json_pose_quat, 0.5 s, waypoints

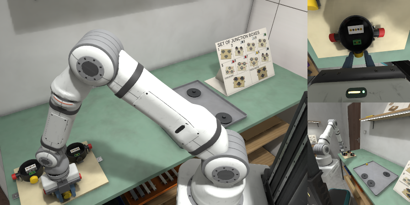R 550 -9 33, 0 0 -100, -80 -60 0, 33. Base. Camera 189 457 824, 9 -79 -60, -99 -12 0
{"arm": {"position": [0.550, -0.009, 0.033], "rotation": [0.000, -0.894, 0.449, 0.000], "gripper": 0.033}, "base": [0.000, 0.000, 0.000]}

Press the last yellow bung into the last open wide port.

{"arm": {"position": [0.531, -0.045, 0.091], "rotation": [0.000, -0.850, 0.527, -0.001], "gripper": 0.040}}
